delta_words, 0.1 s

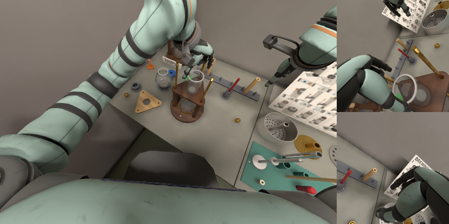R 333 280 248, 0 100 -1, 80 1 60, 30, tips 13 10 104, 13 68 106, 5 37 62. L 94 278 286, 0 100 0, -89 0 -46, 59, tips 13 10 104, 13 -87 104, 5 -37 62. Base. Head 4 55. Camera 1321, -1 90 43, 100 1 0

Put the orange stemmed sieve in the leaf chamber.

R close 1t500500500i500499500m500500499 L left 9 up 13 away 16 ccw 2 close 22t500485501i500516501m500500500 B500500500
